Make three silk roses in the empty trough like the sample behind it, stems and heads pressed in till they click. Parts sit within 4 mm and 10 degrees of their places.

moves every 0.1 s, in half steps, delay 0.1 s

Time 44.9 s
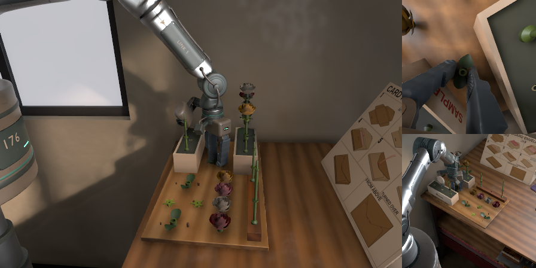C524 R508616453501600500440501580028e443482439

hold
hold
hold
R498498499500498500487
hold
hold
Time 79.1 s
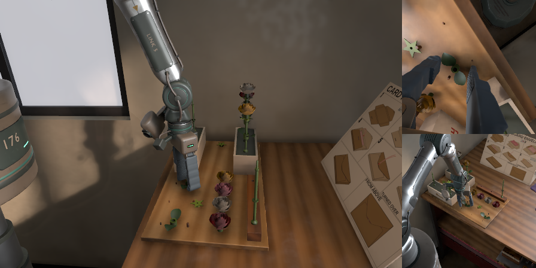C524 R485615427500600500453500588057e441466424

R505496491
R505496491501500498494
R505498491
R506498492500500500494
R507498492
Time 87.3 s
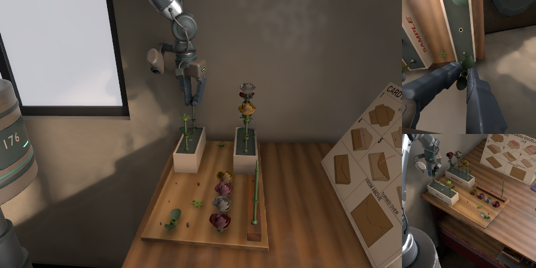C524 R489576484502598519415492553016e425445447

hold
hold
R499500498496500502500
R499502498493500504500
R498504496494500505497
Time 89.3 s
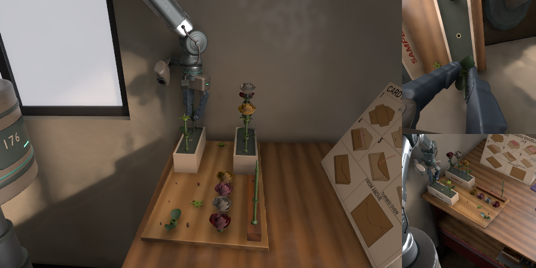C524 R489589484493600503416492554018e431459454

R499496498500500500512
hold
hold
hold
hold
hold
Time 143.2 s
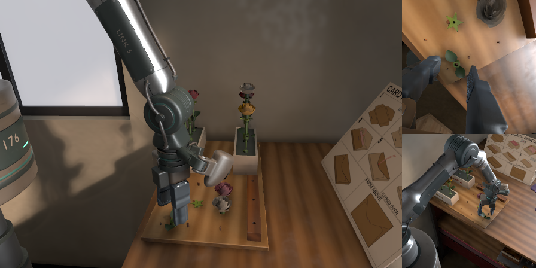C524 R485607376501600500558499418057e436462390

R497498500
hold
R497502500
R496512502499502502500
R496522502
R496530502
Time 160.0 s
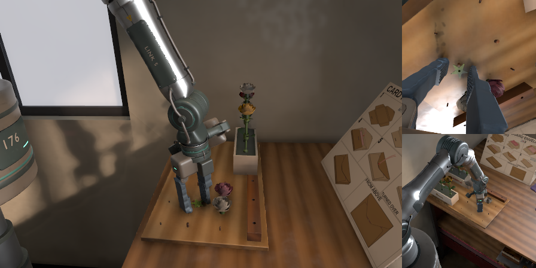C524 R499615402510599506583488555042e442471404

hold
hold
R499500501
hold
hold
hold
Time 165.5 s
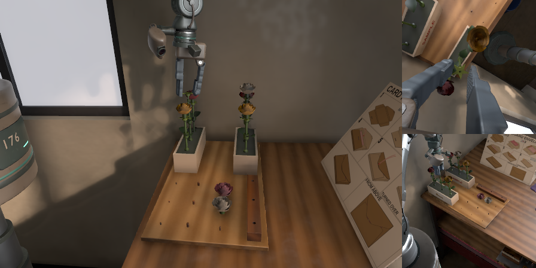C524 R484563464489599495402488483032e422438443

R498508499
R496506499
R497504497
hold
hold
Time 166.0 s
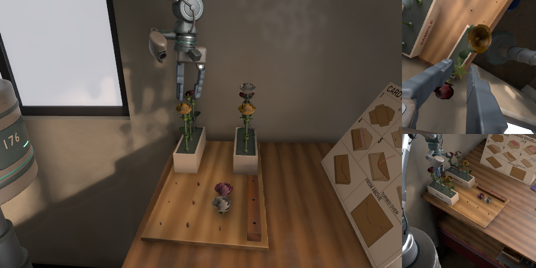C524 R484565464489599495402488483032e423440443

R498500499500500500510
R498500499500500500508
hold
hold
R497496497
hold
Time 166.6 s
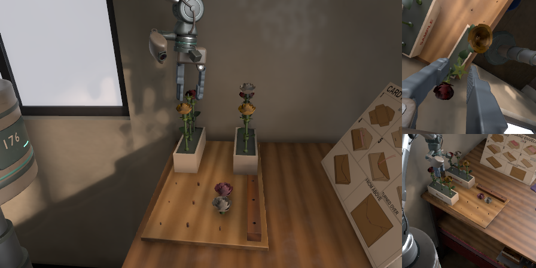C524 R484566464489599495402488483040e423440444

hold
hold
R494494498
R493488497
R493474497
R496458494500500500513
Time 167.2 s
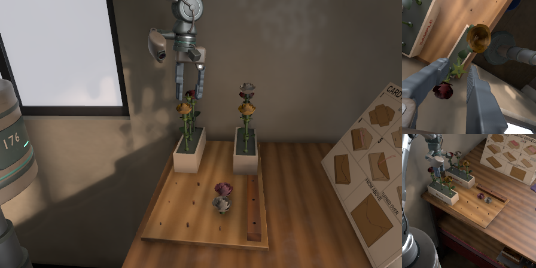C524 R484565464489599495402488483040e423439443

R503446480500502500500
R509444459501504498500
R517466432501506498500
R521496410501508498500
R525520405501510496500
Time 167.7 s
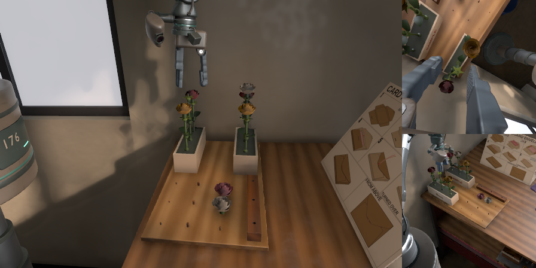C524 R485554456490599495402489486053e419433437

R525532407501512496500
R522538411499512496500
R523542413499512494500
R522546415499512494500
R522548416501512494500
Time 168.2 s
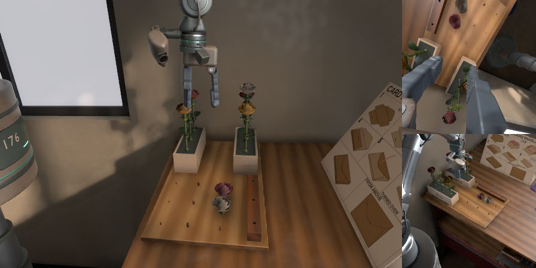C524 R493563431492600498400492496053e425437425

R520552420501512494500
R521556422501512494500
R520558423498512494500
R519560424498512494500
R517564430500510494500
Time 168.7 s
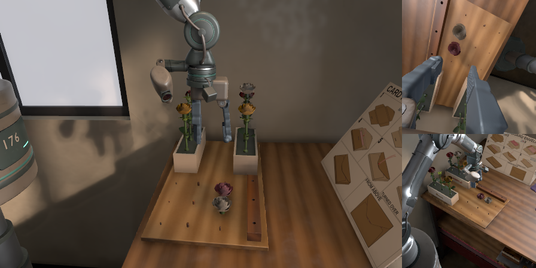C524 R499578409497600499400497507053e433447412

R517568435500508496500
R514566447500508496500
R510562461500506496500
R504548479
R499534494498502498500
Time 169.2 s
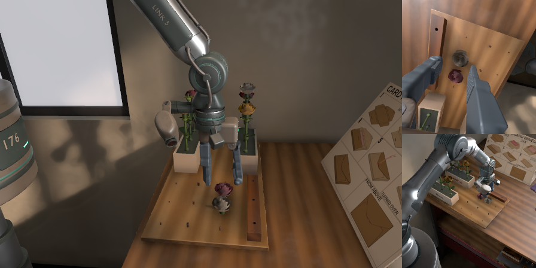C524 R504596393500600500401500515053e439462402

R498516500
hold
hold
hold
hold
R499498504
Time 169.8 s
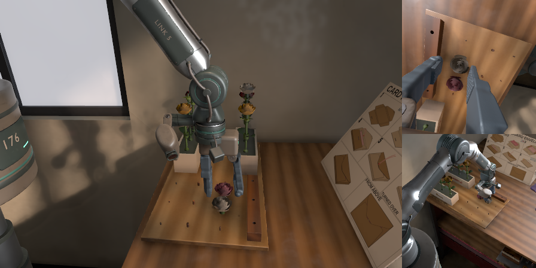C524 R504601392500600499401500516053e440466402

hold
hold
R496496503
hold
hold
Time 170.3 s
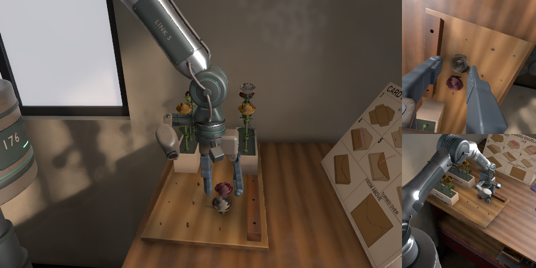C524 R504601393500600499401500516053e440466402

R498514500
R496532501
R496542503
R498538502
R500530500
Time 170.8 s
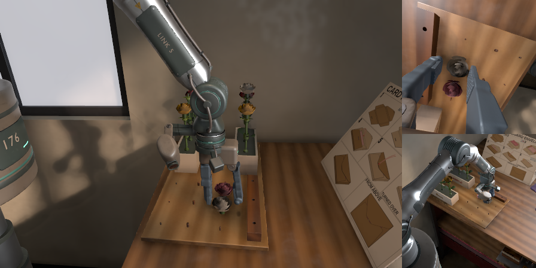C524 R504609393500600499401500516053e442471402

R500520500
R498510500
hold
hold
R498496502500500500460
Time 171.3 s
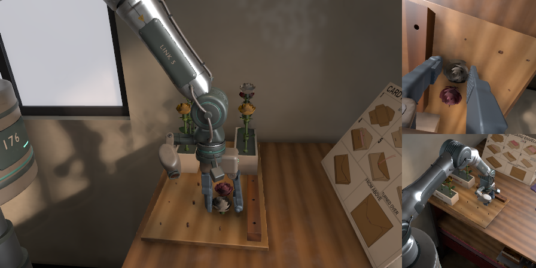C524 R504613393500600499401500516053e443475402

R498496502500500500460
R498496500500500500460
R496498501500500500490
R496498501500500500490
R496498501500500500490
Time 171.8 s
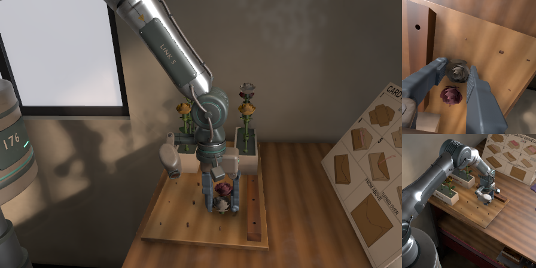C524 R504613393500600499401500516043e443475402

hold
hold
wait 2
R496478501
R496456503500500500500
R495428507
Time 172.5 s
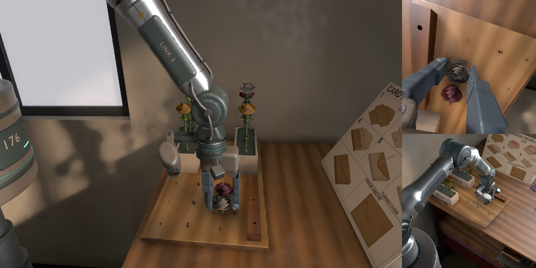C524 R504610393500600499401500516043e443474402

R493412517
R489404532
R486406547
R483410558
R479418566
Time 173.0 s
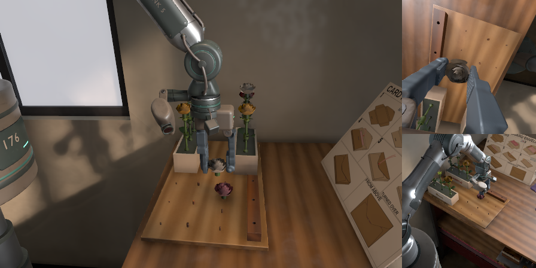C524 R502587400501600499401501516043e437455406

R478424575
R475430581
R474436584
R474440586502498500500
R473444590
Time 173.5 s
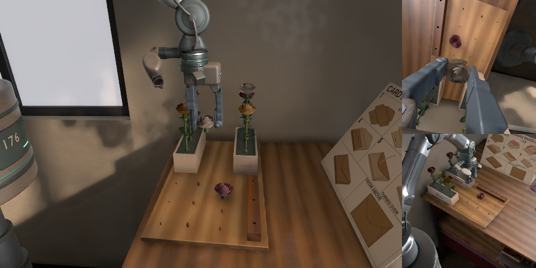C524 R496568422501600499401501516043e427439418

R471448592
R471454592
R473456594
R472462596
R469468596
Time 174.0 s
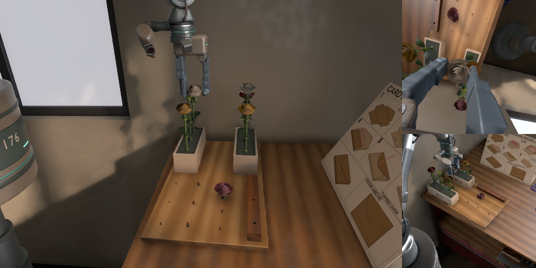C524 R489556447501600499401502515043e418430431

R472478590
R474492577
R486510547
R494522515
R498518498
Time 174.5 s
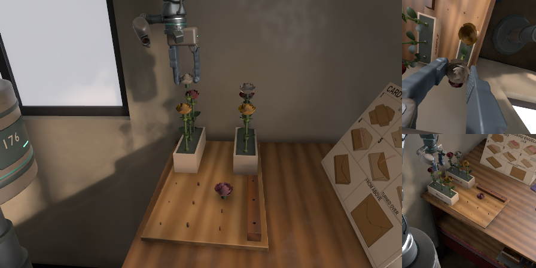C524 R483554467501600499401501515043e414428441

hold
R496496499500498500500
R498496498
hold
hold
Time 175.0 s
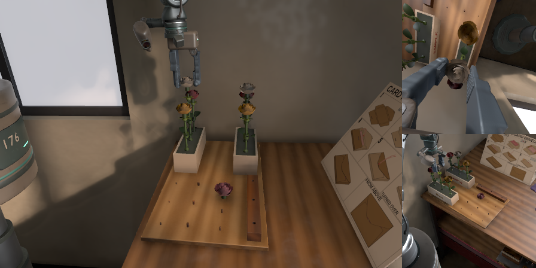C524 R483556466501600500401501514043e415430442

hold
R497498496
R497498494
hold
R497496496
hold
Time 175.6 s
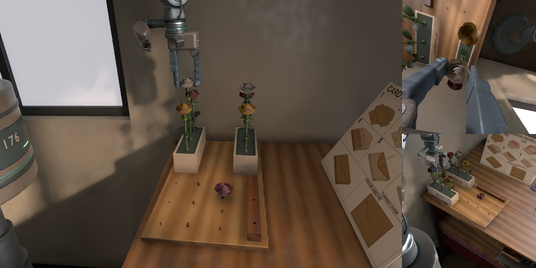C524 R483556466501600500401501514043e415430441

hold
R498502498
R498506498500502500500
R500508498
R500506498
R498506498
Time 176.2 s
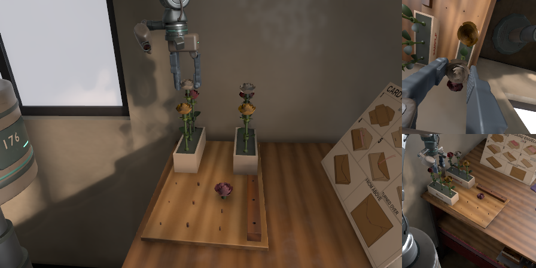C524 R483558466501600499401501515043e416430442

R498504498
hold
hold
R497504496
R497508496
R498512498
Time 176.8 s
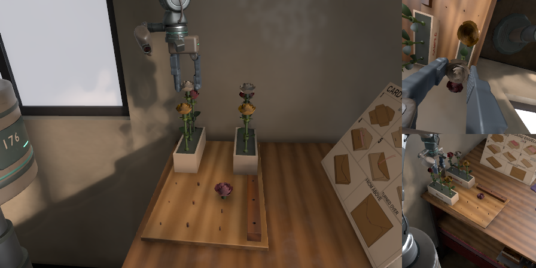C524 R483559466501600499401501515043e416431442

R498514498500500500500
R495518497
R495516497
hold
hold
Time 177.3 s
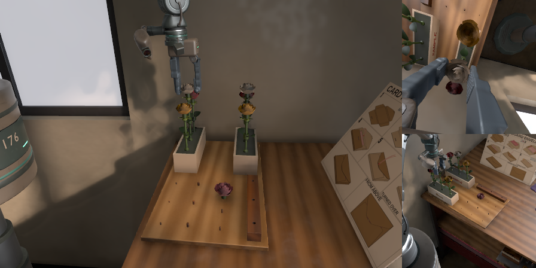C524 R483561466502600500401502515043e417432442

hold
R495508497
R495502497
R495498497
R495496497
hold
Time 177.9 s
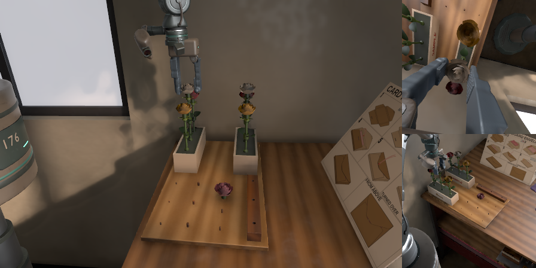C524 R484561466501600499401501515043e417432442

R498494498
hold
hold
R497494496500500498515
hold
hold
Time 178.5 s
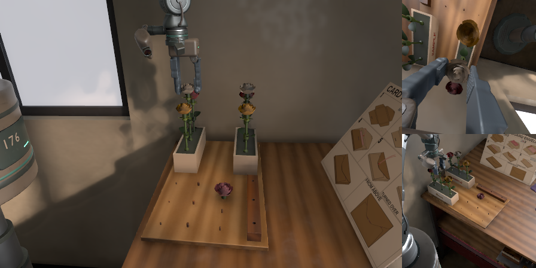C524 R483561466501600499401501515043e417432442

R498496498
hold
hold
hold
hold
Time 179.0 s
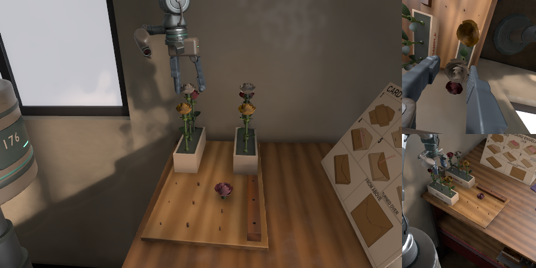C524 R483561466502600499401502515058e417432442

R491494497
R488490498
R490482500
R496474499
R498464498
R495456493500498502500
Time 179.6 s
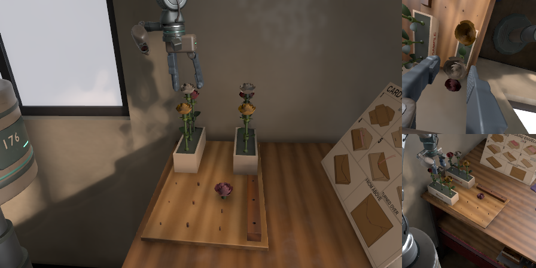C524 R482558466502600499401502515058e415429442

R471458472500490502500
R446470450500482500500
R432486438502476500500
R430500436500472500500
R433510437500470502500
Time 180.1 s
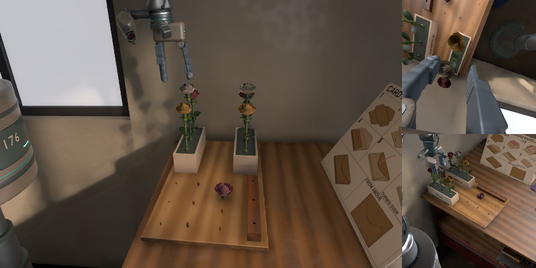C524 R473550458502600500400502503058e406420436

R435514439500470502500
R434518439498470502500
R433520441498470500500
R437524445500474500500
R444528451500480502500
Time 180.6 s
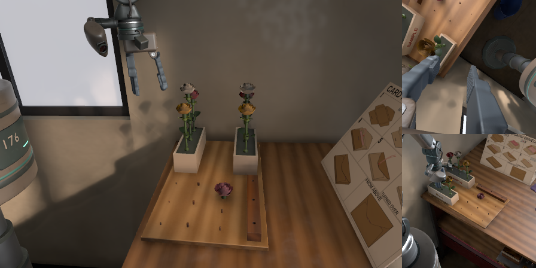C524 R455554441501600500403501474058e399414428

R461528463498486501500
R477524480497492501500
R488514491500496500500
hold
hold
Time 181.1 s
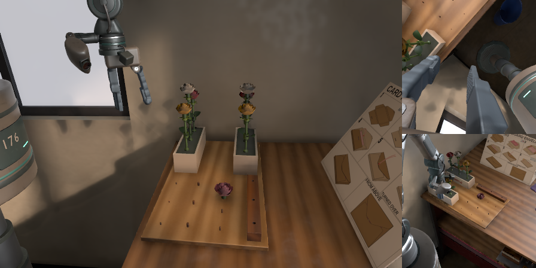C524 R446561433500600500407500463058e401414425

hold
hold
hold
R497498501
R499498502
hold
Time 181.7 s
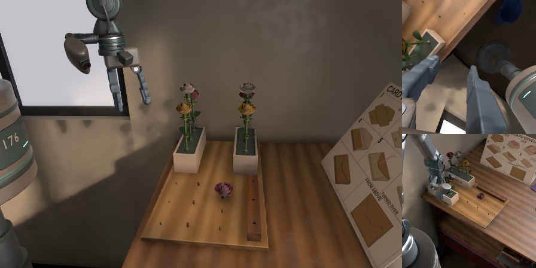C524 R446561433501600500407501463058e400414425

hold
hold
hold
hold
hold
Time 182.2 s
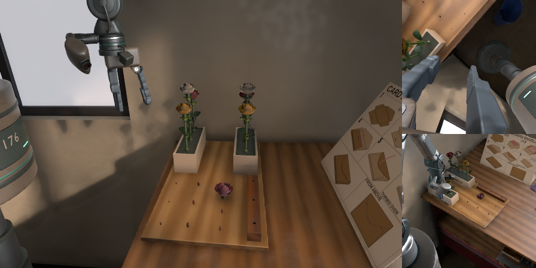C524 R446561433501600500407501463058e401414425

hold
hold
hold
hold
hold
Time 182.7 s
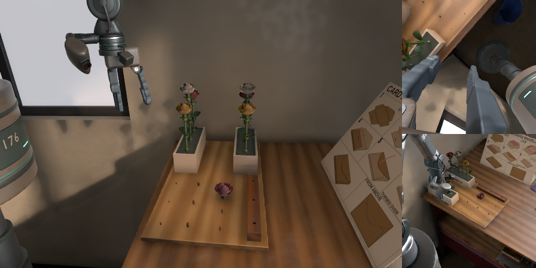C524 R446561433501600500407501463058e401414425

done
